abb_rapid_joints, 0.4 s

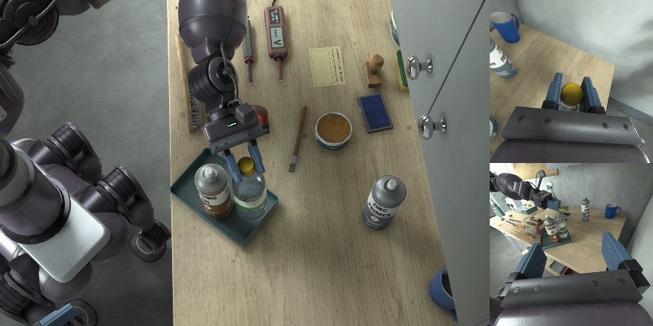R joints 34 2 11 113 -101 88 -42, 567 -79 263, 19 98 -7, 98 -19 5, 94. L joints 30 90 -34 130 35 -26 -125, 560 304 216, 81 -41 -43, -45 -89 0, 30. Torso joints 259. Camera 858 25 1175, -30 27 -91, 75 66 -5
T_ROB_R: MoveAbsJ [34.4,1.9,11.0,112.6,-101.3,87.7,-41.8], vmax, fine, tool0;
T_ROB_R: g_MoveTo 94.0;
T_ROB_L: MoveAbsJ [29.6,89.9,-33.6,129.7,35.2,-26.3,-124.7], vmax, fine, tool0;
T_ROB_L: g_MoveTo 30.4;
Set_torso [259.2];

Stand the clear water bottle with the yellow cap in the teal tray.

T_ROB_R: MoveAbsJ [34.4,1.9,11.0,112.5,-101.3,87.7,-41.9], vmax, fine, tool0;
T_ROB_L: MoveAbsJ [28.8,88.9,-33.8,129.2,33.8,-26.2,-124.6], vmax, fine, tool0;
T_ROB_L: g_MoveTo 60.4;
